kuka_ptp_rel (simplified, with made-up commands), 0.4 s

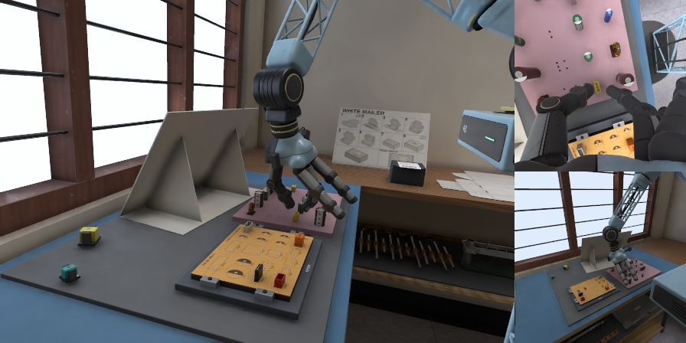R joints 20 49 40 125 -61 50 -97, 516 49 72, -17 -26 -95, -96 28 9, 20, tips 0 -23 176, 30 124 157, 0 21 178, -30 121 160. Torso joints 596. Base. Camera 346 827 330, 33 -92 -23, -94 -35 6

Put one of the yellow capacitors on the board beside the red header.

PTP_REL {A1 0.03, A2 -0.06, A3 -0.08, A4 0.05, A5 0.01, A6 -0.08, A7 -0.08}
GRIP(20.6)
SET_ring({ring_x 0.0, ring_y -1.2, ring_z 1.1})
